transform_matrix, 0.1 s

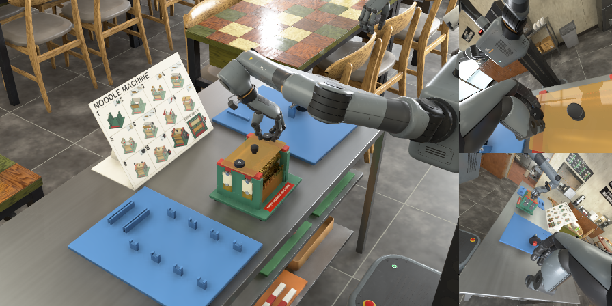R 468 -358 280, 0 -1 -100, 33 94 -1, 31, tips 17 23 123, 26 70 125, 6 70 125, -15 70 121. L 500 318 165, 0 -1 -100, 84 54 -1, 22, tips 17 -28 123, 25 -66 125, 6 -66 125, -14 -60 121. Base. Camera -263 1582 1172, 47 -66 -59, -81 -58 0
right matrix: -0.943 0.332 -0.004 0.468 0.333 0.943 -0.011 -0.358 0.000 -0.012 -1.000 0.280; gripper: 0.031; thumb: 0.017 0.023 0.123; index: 0.026 0.070 0.125; middle: 0.006 0.070 0.125; ring: -0.015 0.070 0.121
left matrix: -0.536 0.844 -0.003 0.500 0.844 0.536 -0.015 0.318 -0.011 -0.011 -1.000 0.165; gripper: 0.022; thumb: 0.017 -0.028 0.123; index: 0.025 -0.066 0.125; middle: 0.006 -0.066 0.125; ring: -0.014 -0.060 0.121
base: 0.000 0.000 0.000

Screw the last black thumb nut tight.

right matrix: -0.943 0.333 -0.005 0.468 0.333 0.943 -0.011 -0.359 0.001 -0.012 -1.000 0.280; index: 0.026 0.071 0.124
left matrix: -0.533 0.846 -0.003 0.501 0.846 0.533 -0.016 0.317 -0.012 -0.011 -1.000 0.166; gripper: 0.007; thumb: 0.017 -0.030 0.123; index: 0.025 -0.064 0.125; middle: 0.006 -0.065 0.125
